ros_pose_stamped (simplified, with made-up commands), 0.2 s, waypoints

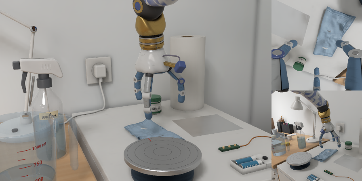R 690 143 79, 12 -11 -99, 19 98 -9, 117, tips 0 -67 147, 57 33 147, -58 33 147. Camera -17 459 308, 91 -33 -25, -35 -94 -3
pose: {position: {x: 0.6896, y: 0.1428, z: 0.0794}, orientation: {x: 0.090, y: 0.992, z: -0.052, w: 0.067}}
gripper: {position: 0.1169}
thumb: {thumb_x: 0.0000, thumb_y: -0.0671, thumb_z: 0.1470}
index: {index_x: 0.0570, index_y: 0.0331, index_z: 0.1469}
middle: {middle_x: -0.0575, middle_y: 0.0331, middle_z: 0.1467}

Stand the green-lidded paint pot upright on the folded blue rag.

pose: {position: {x: 0.7240, y: 0.1252, z: 0.0869}, orientation: {x: 0.122, y: 0.984, z: -0.012, w: 0.130}}
gripper: {position: 0.1005}
thumb: {thumb_x: 0.0000, thumb_y: -0.0613, thumb_z: 0.1470}
index: {index_x: 0.0481, index_y: 0.0276, index_z: 0.1470}
middle: {middle_x: -0.0477, middle_y: 0.0272, middle_z: 0.1467}
